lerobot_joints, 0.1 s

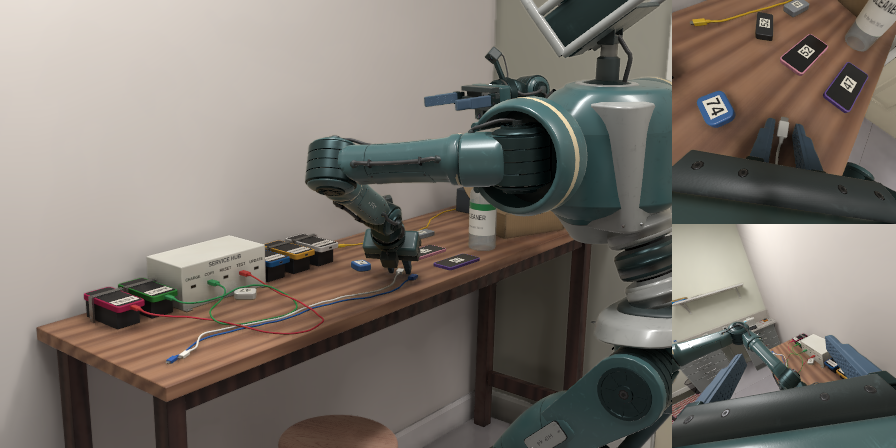R joints 34 26 -5 132 -97 68 -6, 410 -73 372, 38 92 -7, 92 -38 -5, 110. L joints 85 23 -117 93 -115 18 25, 498 -43 16, 30 -64 -71, -90 -44 2, 26. Torso joints 273. Base. Camera -687 1432 599, 66 -71 -25, -73 -68 0
{"right_j1.pos": 33.9, "right_j2.pos": 25.6, "right_j3.pos": -4.7, "right_j4.pos": 131.7, "right_j5.pos": -97.3, "right_j6.pos": 68.5, "right_j7.pos": -6.0, "right_grip.pos": 100, "left_j1.pos": 84.9, "left_j2.pos": 23.1, "left_j3.pos": -117.1, "left_j4.pos": 93.0, "left_j5.pos": -115.3, "left_j6.pos": 17.6, "left_j7.pos": 24.6, "left_grip.pos": 24, "t1.pos": 273.4, "forward.pos": 0.0, "left.pos": 0.0, "turn_left.pos": 0.0}

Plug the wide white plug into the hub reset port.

{"right_j1.pos": 33.9, "right_j2.pos": 25.7, "right_j3.pos": -4.7, "right_j4.pos": 131.7, "right_j5.pos": -97.3, "right_j6.pos": 68.5, "right_j7.pos": -5.9, "right_grip.pos": 100, "left_j1.pos": 84.9, "left_j2.pos": 23.1, "left_j3.pos": -117.3, "left_j4.pos": 92.8, "left_j5.pos": -115.1, "left_j6.pos": 17.4, "left_j7.pos": 24.4, "left_grip.pos": 1, "t1.pos": 273.4, "forward.pos": 0.3, "left.pos": 0.0, "turn_left.pos": 0.0}
